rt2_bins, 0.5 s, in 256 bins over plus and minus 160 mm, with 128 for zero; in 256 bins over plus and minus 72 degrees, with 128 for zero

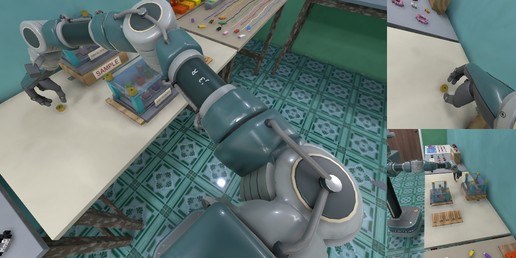R 708 57 42, -1 1 -100, 50 87 0, 32, tips 15 23 125, 24 70 126, 7 71 125, -10 40 66, -22 39 59. Base. Head -41 57. Camera 107 -48 455, 41 -36 -84, -65 -76 0

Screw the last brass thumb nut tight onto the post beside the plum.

0 127 131 107 128 128 128 169 128 128 128 128 128 128 128 128 128 128 128 128 128 128 128 128 128 128 128 128
